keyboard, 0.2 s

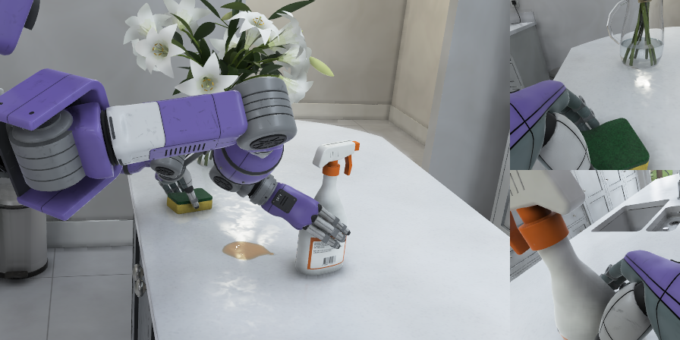R 184 558 1255, 63 60 48, 60 1 -80, 88, tips 15 -5 124, 21 98 126, 4 98 125, -12 99 121. L -112 632 1520, 38 87 31, 51 8 -86, 56, tips 15 -10 124, 21 -82 125, 4 -81 125, -12 -81 122. Camera 660, 3 34 94, 100 -8 0

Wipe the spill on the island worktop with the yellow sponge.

R> a16 r15 s12 L> x35 thumb 3 -29 -6 index 0 16 -2 middle 1 10 -2 ring 0 2 0
